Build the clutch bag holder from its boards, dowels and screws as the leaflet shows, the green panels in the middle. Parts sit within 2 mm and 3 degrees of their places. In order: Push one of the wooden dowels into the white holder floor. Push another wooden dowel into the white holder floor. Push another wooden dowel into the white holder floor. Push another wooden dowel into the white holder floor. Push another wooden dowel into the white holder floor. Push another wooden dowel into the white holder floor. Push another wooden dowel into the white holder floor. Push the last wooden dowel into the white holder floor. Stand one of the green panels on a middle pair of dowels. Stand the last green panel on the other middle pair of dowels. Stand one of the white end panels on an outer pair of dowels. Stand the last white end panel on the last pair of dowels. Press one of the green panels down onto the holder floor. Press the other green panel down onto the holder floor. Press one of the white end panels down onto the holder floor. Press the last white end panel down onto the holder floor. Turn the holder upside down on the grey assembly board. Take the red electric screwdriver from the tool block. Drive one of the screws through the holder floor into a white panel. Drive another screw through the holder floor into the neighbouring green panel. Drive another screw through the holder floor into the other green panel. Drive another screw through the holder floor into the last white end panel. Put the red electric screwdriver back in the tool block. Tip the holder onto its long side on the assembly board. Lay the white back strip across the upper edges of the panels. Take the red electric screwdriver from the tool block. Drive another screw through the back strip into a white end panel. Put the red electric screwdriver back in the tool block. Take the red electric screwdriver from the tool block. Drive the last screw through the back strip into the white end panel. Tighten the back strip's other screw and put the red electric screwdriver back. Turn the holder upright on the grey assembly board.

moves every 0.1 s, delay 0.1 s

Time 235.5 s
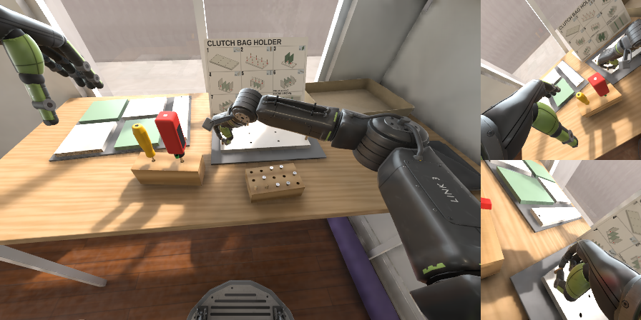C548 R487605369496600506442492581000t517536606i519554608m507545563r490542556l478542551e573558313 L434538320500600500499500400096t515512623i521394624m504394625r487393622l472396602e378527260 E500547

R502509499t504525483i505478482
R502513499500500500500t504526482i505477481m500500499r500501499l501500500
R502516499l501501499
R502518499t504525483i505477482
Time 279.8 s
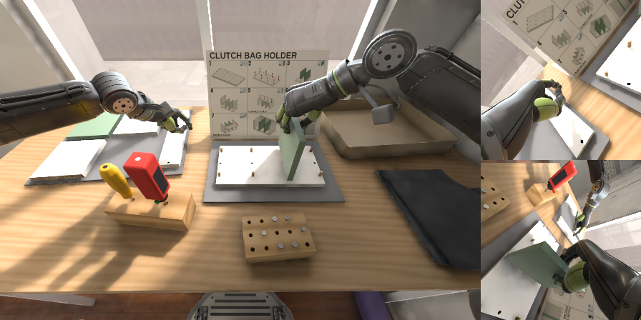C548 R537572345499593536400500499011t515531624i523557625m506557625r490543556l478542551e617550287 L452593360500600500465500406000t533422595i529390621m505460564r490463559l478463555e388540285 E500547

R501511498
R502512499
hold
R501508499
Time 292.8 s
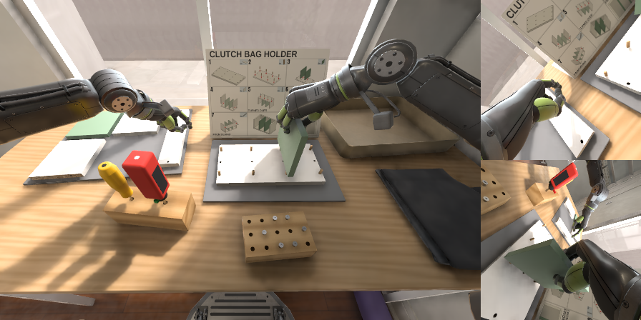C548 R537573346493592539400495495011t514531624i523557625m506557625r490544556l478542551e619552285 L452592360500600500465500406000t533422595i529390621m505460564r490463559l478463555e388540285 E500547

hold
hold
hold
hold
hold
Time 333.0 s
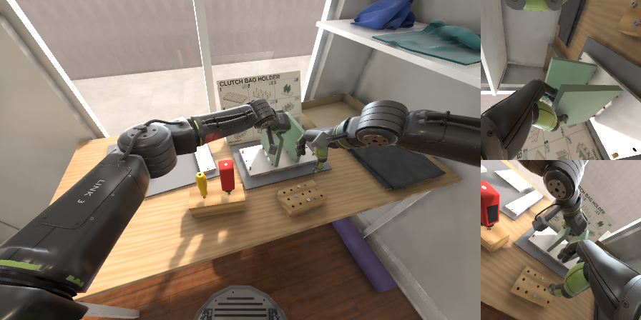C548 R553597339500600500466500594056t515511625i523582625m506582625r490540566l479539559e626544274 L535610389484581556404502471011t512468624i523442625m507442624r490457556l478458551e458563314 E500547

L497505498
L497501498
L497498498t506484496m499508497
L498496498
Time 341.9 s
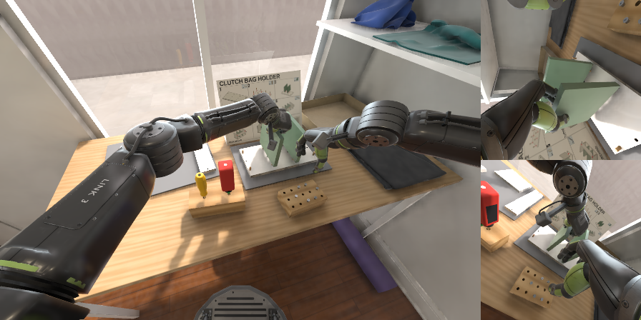C548 R553597338500600500466500594056t515511625i523582625m506582625r490540566l479539559e625543273 L535610389481581555403493477011t514468624i524441625m506443625r490457556l478458551e462562313 E500547

L499500498
hold
L499499498
L499499498
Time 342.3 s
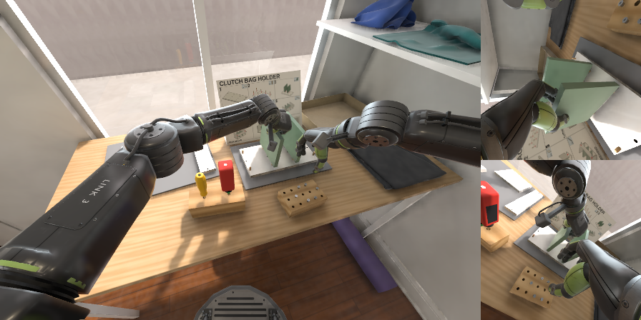C548 R553597338500600500466500594056t515511625i523582625m506582625r490540566l479539559e625544273 L535610389481581555403493477011t514468624i524441625m506443624r490457556l478458551e462562313 E500547

hold
hold
L499497499
L499496499
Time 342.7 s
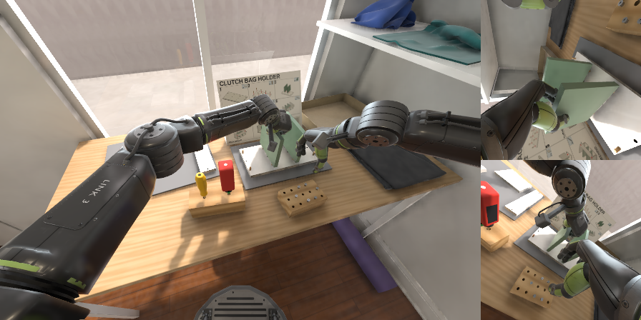C548 R553597338500600500466500594056t515511625i523582625m506582625r490540566l479539559e626544273 L535611389481581555403493477011t514469624i524442625m506443624r490457556l478458551e462562313 E500547

hold
L499496498
Li498509496m500506497
hold
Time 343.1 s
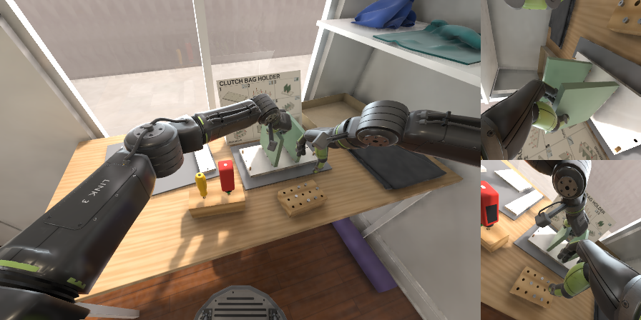C548 R553597338500600500466500594056t515511625i523582625m506582625r490540566l479539559e625543273 L535610389481581555403493477011t514469624i523442625m506443624r490457556l478458551e462562312 E500547

hold
L498498498
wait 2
L499497498
L499496498
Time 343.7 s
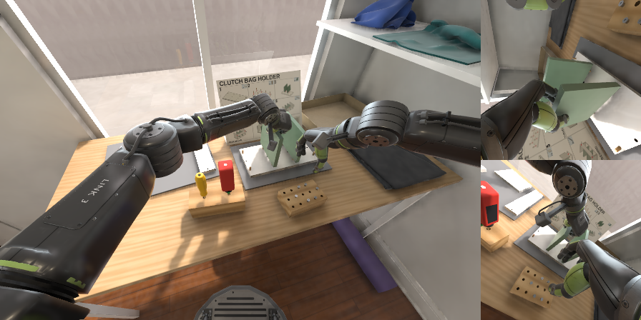C548 R553597338500600500466500594056t515511625i523582625m506582625r490540566l479539559e625544273 L535610389481581555403493477011t514469624i523442625m506443624r490457556l478458551e461562313 E500547

L499496498500499499500
L499497499500498499500
L499497500500498500500
hold
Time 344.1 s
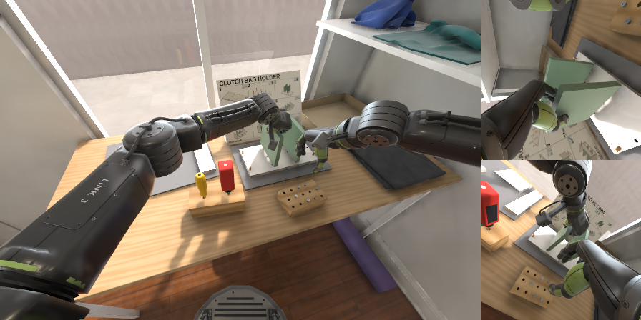C548 R553597338500600500466500594056t515511625i523582625m506582625r490540566l479539559e625544273 L535609390480581555403493475011t514469624i523442625m506443624r490457556l478458551e462561313 E500547

L499498498500499500500
hold
L499498498
hold
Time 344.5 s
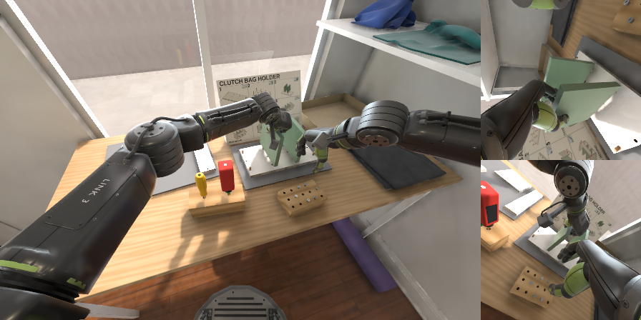C548 R553597338500600500466500594056t515511625i523582625m506582625r490540566l479539559e625544273 L535609390479581555404493474011t514469624i523442625m506443624r490457556l478458551e462561312 E500547

Li499508497m500507497
hold
L499497499
hold
L499497499
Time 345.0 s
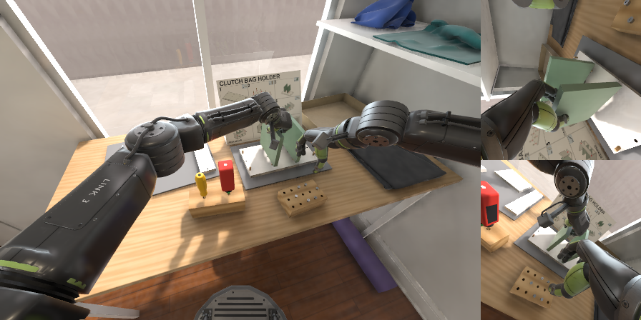C548 R553597338500600500466500594056t515511625i523582625m506582625r490540566l479539559e625543273 L535609390479581555404493474011t514469624i523442625m507443625r490457556l478458551e463561312 E500547

hold
hold
hold
L500498499t502484496
L500498499500499500500
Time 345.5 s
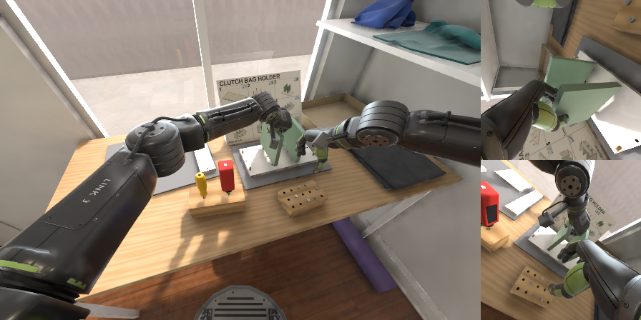C548 R553597338500600500466500594056t515511625i523582625m506582625r490540566l479539559e625543273 L535609390479581555404493474011t514469624i523442625m507443625r490457556l478458551e463561312 E500547

hold
hold
L498498499
L497498499501499500500
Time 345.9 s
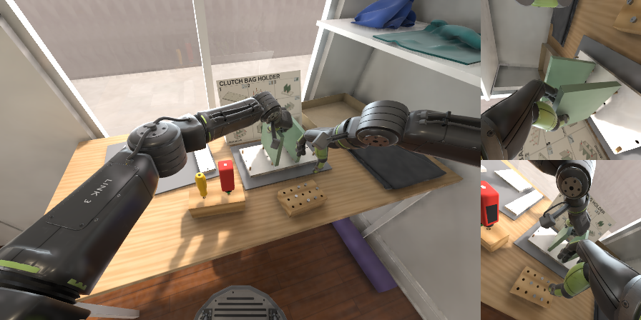C548 R553597338500600500466500594056t515511625i523582625m506582625r490540566l479539559e625543273 L536609390479581554404493473011t514469625i523442625m507443625r490457556l478458551e464561312 E500547

hold
hold
hold
L499497498
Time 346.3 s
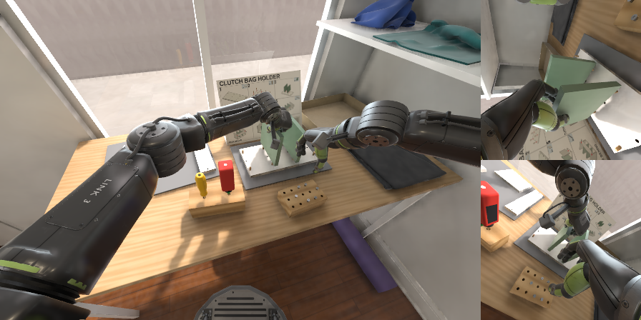C548 R553597338500600500466500594056t515511625i523582625m506582625r490540566l479539559e625543273 L535609390478581555404493472011t514469625i523442625m507443625r490457556l478458551e463561312 E500547

L499496498
hold
L498498498
Lt502484495i499507498
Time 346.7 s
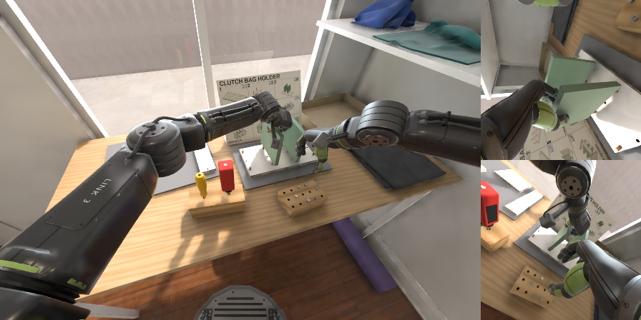C548 R553597338500600500466500594056t515511625i523582625m506582625r490540566l479539559e625543273 L535609390478581555404493472011t514469625i523442625m507443625r490457556l478458551e463561312 E500547

L498498498
hold
hold
L498498497
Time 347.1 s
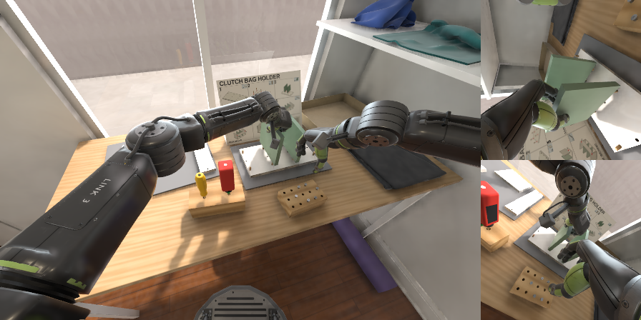C548 R553597338500600500466500594056t515511625i523582625m506582625r490540566l479539559e625543273 L535609390478581555404493472011t515468625i524441625m507442625r490457556l478458551e463561312 E500547

hold
L498498497500501500500
L498498497
hold
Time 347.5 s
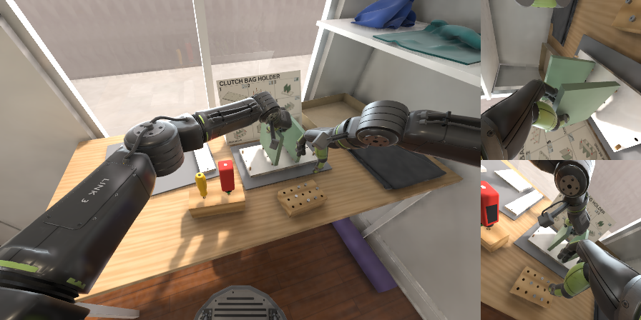C548 R553597338500600500466500594056t515511625i523582625m506582625r490540566l479539559e625543273 L535609390479581555404493473011t515468625i524441625m507442625r490457556l478458551e462561313 E500547

hold
L499499498
hold
L499500497
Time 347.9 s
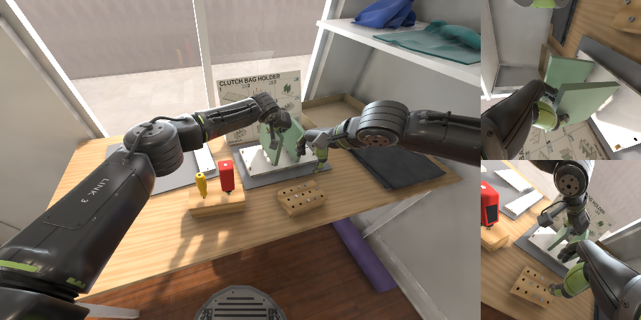C548 R553597338500600500466500594056t515511625i523582625m506582625r490540566l479539559e625544273 L535609390479581555404493473011t515468625i524441625m507442625r490457556l478458551e462561313 E500547

L499500498
L499500498
L499500498
L499500498
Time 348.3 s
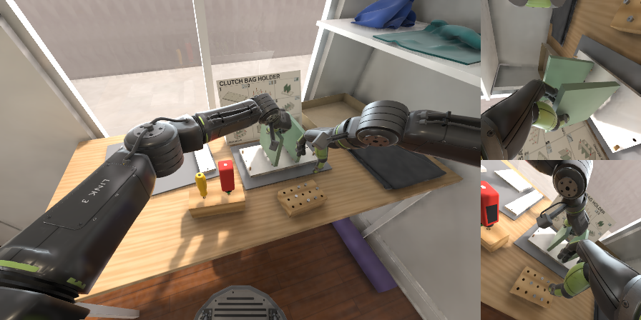C548 R553597338500600500466500594056t515511625i523582625m506582625r490540566l479539559e625544273 L535610389479581555404493473011t515468625i524441625m507442625r490457556l478458551e462562312 E500547

hold
L499499498
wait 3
L498502499
L498506499e503501499
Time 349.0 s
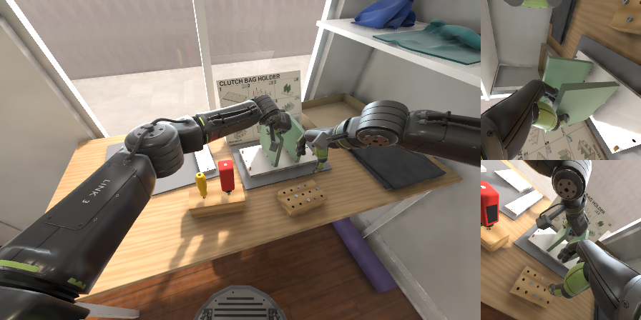C548 R553597338500600500466500594056t515511625i523582625m506582625r490540566l479539559e625543273 L535610390479581555404493473011t515468625i524441625m507442625r490457556l478458551e462562313 E500547

L498508499
L498510499
hold
L498508499
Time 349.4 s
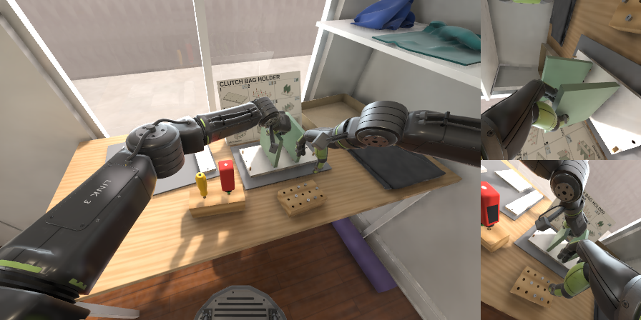C548 R553597339500600500466500594056t515511625i523582625m506582625r490540566l479539559e626544274 L535612390479581555404494473011t513469625i523442625m507443624r490457556l478458551e463562313 E500547

Lt504483495i499506498
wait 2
L498504499
L498500499
L498497499
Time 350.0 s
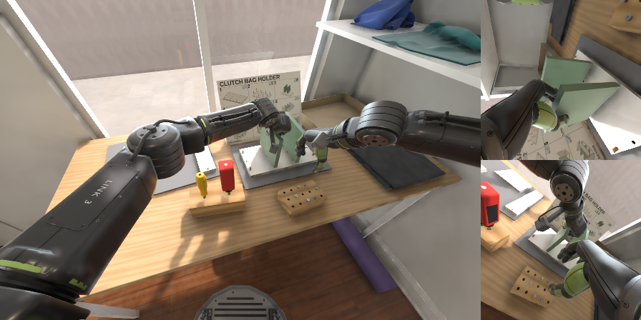C548 R553597339500600500466500594056t515511625i523582625m506582625r490540566l479539559e625544274 L535612390479581555404493473011t514469625i523442625m507443624r490457556l478458551e463562313 E500547

L498495499
L498495499
hold
hold
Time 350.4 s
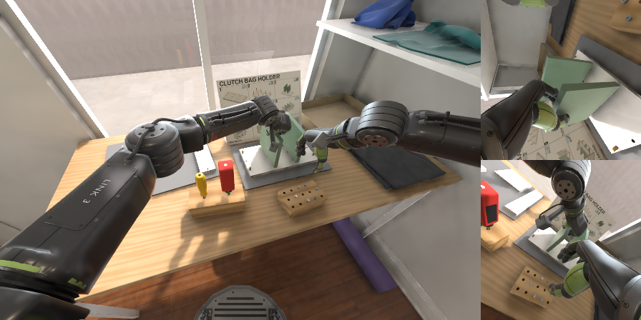C548 R553597338500600500466500594056t515511625i523582625m506582625r490540566l479539559e625544273 L535611390479581554404493473011t515469625i524442625m507443625r490457556l478458551e462562312 E500547

hold
L499497498t502479492i498509496m499509495
L499499498i498510496
Lt501493498i500503499m499503499
L499499498t500502500i500499500m500499500
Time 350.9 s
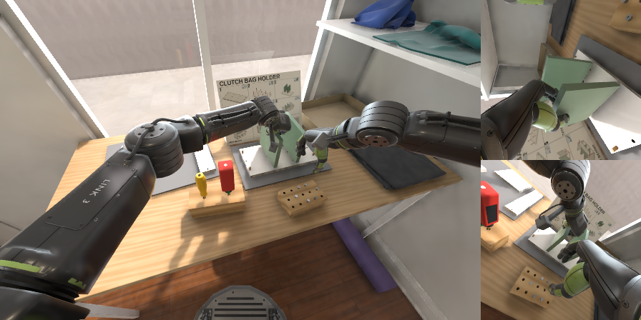C548 R553597338500600500466500594056t515511625i523582625m506582625r490540566l479539559e625544273 L535611390479581555404493473011t515469625i523442625m507443624r490457556l478458551e462562312 E500547

Lt500504500i500496500m500497500
Lt500505500i500495500m501495500
Lt500508500i500490501m500489501r500502503l501502502
Lt500504500m500491501r500501503l501503503
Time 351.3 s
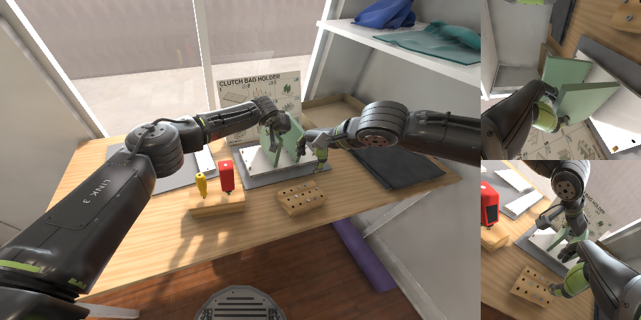C548 R553597338500600500466500594056t515511625i523582625m506582625r490540566l479539559e625544273 L535611390479581555404493473024t515475625i524435625m507436625r490457557l478459552e462562313 E500547

Li500496500m499495500r500502506l500502505
Lt500499500r500500504l500500504
Lr500500504l501500503
L499497498r500500502l501500502
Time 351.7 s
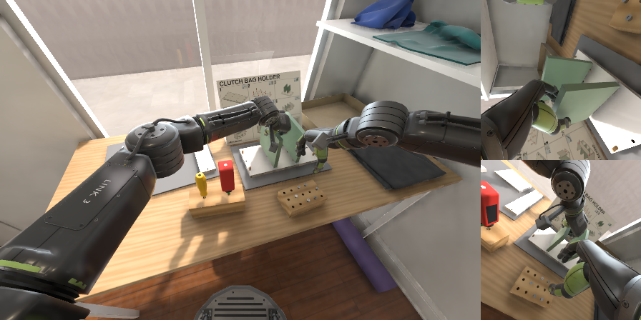C548 R553597338500600500466500594056t515511625i523582625m506582625r490540566l479539559e625544273 L535611390479581555404493473030t515476625i524431625m506431625r490459563l478461557e462562313 E500547

L499489499r500500502
L498479499r500500502l500500502
L498472499
R499498499 L499469498r500501501
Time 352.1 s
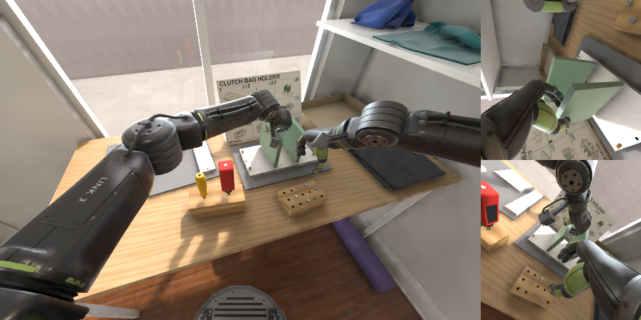C548 R553597338500600500466500594056t515511625i523582625m506582625r490540566l479539559e625544273 L535604390479581555404493473030t515476625i524431625m506431625r490459565l479461559e461558313 E500547

R501494503501498501500 L499472498r500501501
R504489510501497503500 L498479499
R507482519501495505500 L498484499
R510476526502493506500 L499486499
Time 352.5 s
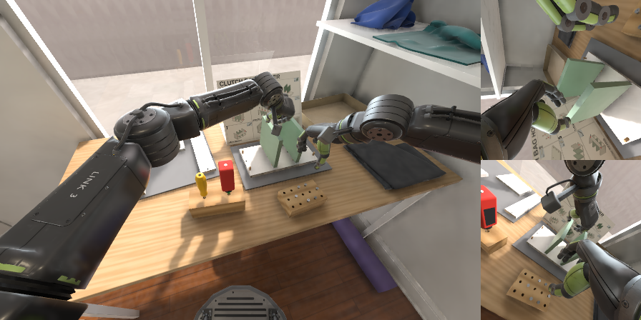C548 R554593343496600501462498592056t515511625i523582625m506582625r490540566l479539559e626543272 L535594390479581555404493473030t515476625i524431625m506431625r490460566l478461560e461554313 E500547

R509476525503494506500 L499489499
R507481519502495505500 L499492499
R503489509501497503500 L499494498e503494499
R500495502
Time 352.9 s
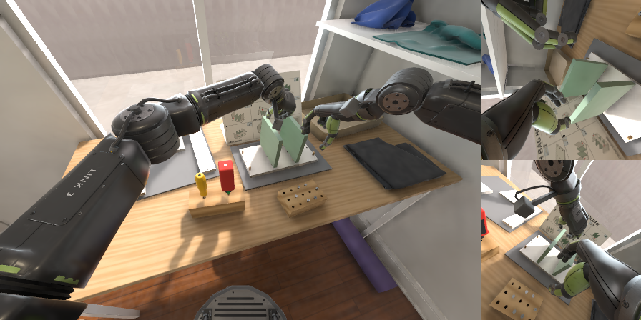C548 R558586352489599503456493589056t515511625i523582625m506582625r490540566l479539559e626543272 L535591390479581555404493473030t515476625i524431625m506431625r490460566l478461560e461552313 E500547

hold
hold
hold
hold
R499500498 L499500499
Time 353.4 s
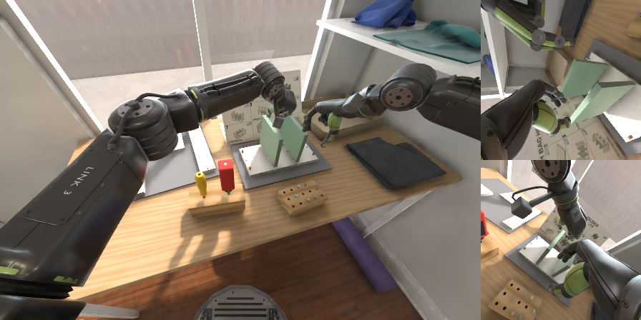C548 R558585352488599503456492589056t515511625i523582625m506582625r490540566l479539559e626543272 L535590390479581555404493473030t515476625i524431625m506431625r490460566l478461560e461550313 E500547

R499501498
hold
hold
hold
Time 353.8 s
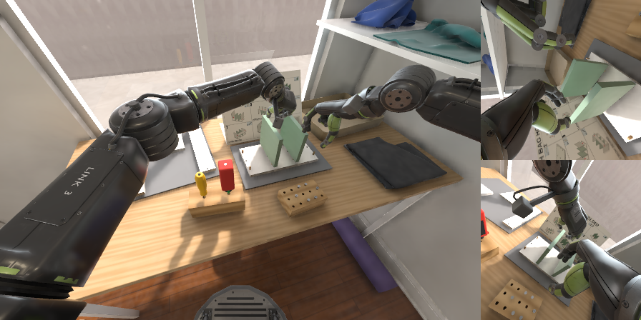C548 R558585352488599503456492589056t515511625i523582625m506582625r490540566l479539559e626543272 L535591390479581555404493473030t515476625i524431625m506431625r490460566l478461560e462550313 E500547

Lt504498500i501495501m500499501
Lt528485497i502477500m500486504r500501505l500500501
Lt547465485i503454493m500460503r498491534l500500514
Lt545448469i502438475m499432487r494449553l493478540
Lt518442458i501454475m498437476r492405530l483434536
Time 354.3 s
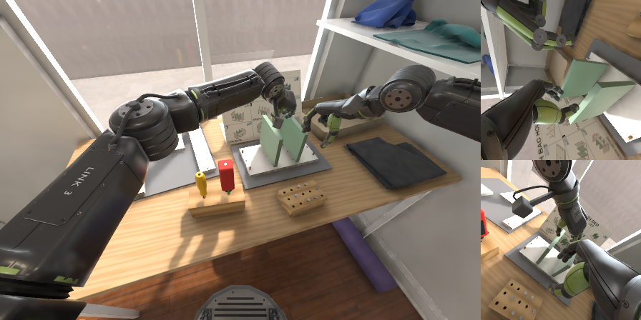C548 R558585352488599503456492589056t515511625i523582625m506582625r490540566l479539559e626543272 L535591390479581555404493473043t564443611i527383618m506387628r488448605l479459580e462550313 E500547

Lt493453464i500478483m498461476r494414499l479424511
Li500493493r499453482l488446487
Lt491491493i500499499m500497497r501487490l498484491
Lt497503505i501506506m500523516r502507505l500496497
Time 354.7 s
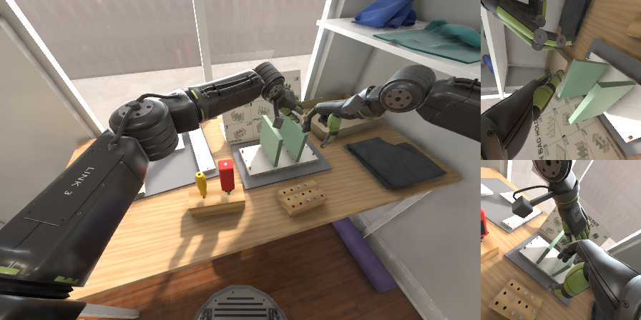C548 R558585352488599503456492589056t515511625i523582625m506582625r490540566l479539559e626543272 L535591390479581555404493473028t558397575i527360600m505349604r482362604l460384592e462550313 E500547

Lt494511513i502517514m500581517r504554517l502518511
Lt486517517i502521515m501605477r506594490l512562506
Lt479517513i501521513m501576440r506583449l517577473
Lt483512506r503541443l513552451
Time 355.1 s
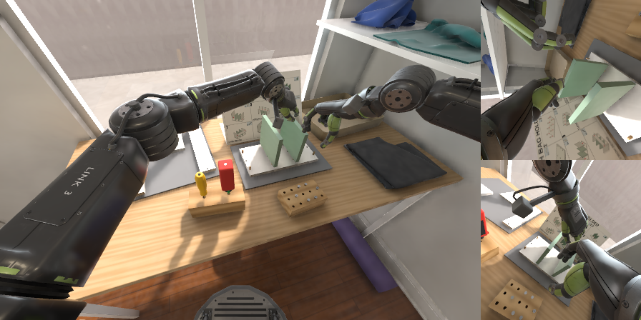C548 R558585352488599503456492589056t515511625i523582625m506582625r490540566l479539559e626543272 L535591390479581555404493473000t543414593i529382617m505458588r489457594l471449595e461550313 E500547

Lt490505502i500507504m500502477l507514460
Lt497504500i500504502m500500494r500500492
Lt499503500i500502501m500500498r500499495l501499496
Lt500503500r500499496 B500502501
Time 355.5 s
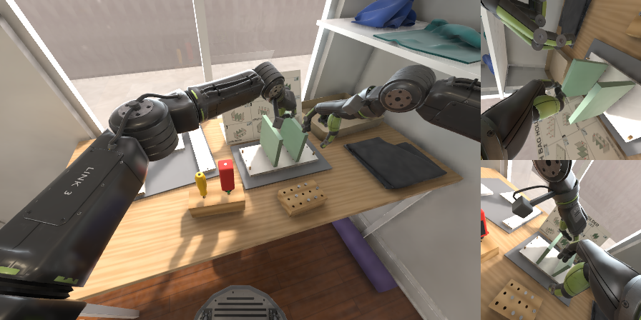C548 R558585352488599503456492589056t515511625i523582625m506582625r490540566l479539559e626543272 L535590390479581555404493473000t533420594i529390621m505460564r490463562l478463555e461550313 E500547

B499509506
B498519513
Lt499500500 B497529520
B495539526
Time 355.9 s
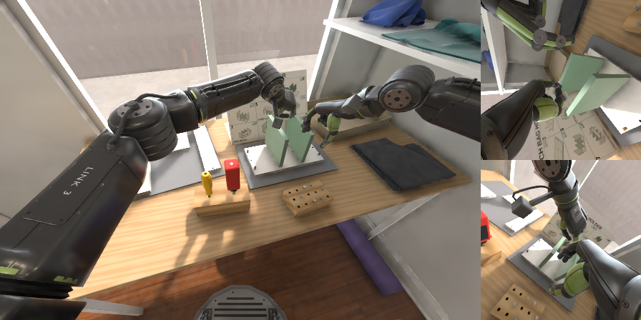C548 R557585352488599503456492589056t515511625i523582625m506582625r490540566l479539559e625543271 L534591390478581555404492473000t533422594i529390621m505460564r490463559l478463555e461550313 E500547

B494547532
B493553537
B492559540
R501499498 B492563543
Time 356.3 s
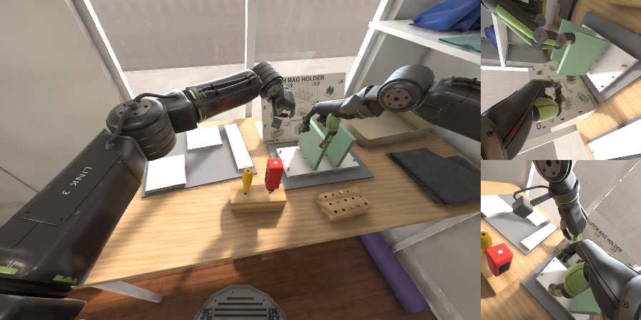C548 R557585352488599503455492589056t515511625i523582625m506582625r490540566l479539559e625543272 L534591390479581555404493473000t532422594i529390621m505460564r490463559l478463555e460550313 E500547

B491565545
B491566546
B491567546
B491565545
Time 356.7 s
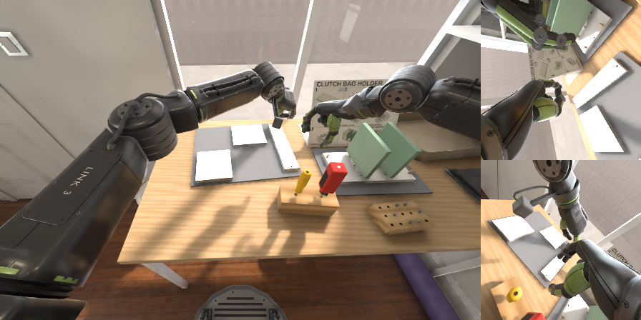C548 R558585351488599503455492589056t515511625i523582625m506582625r490540566l479539559e630543270 L535590390479581555404493473000t532422594i529390621m505460564r490463559l478463555e466550314 E500547

B492561542
B493555538
B494549534
B495542529
